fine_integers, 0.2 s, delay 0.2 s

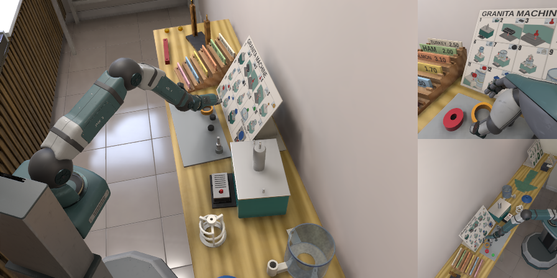R 750 -203 855, 50 32 -81, 54 -84 0, 69, tips 15 5 124, 24 89 125, 6 89 125. Base. Camera -386 -654 1954, 63 25 -74, 31 -95 -6
74954,-20251,85526,-27170,-8016,-8885,6872,1510,507,12421,2361,8860,12531,639,8898,12506,0,0,0

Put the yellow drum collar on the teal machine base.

74970,-20324,82824,-27159,-8022,-8883,6888,1522,469,12420,2365,8810,12532,642,8823,12504,0,0,-2
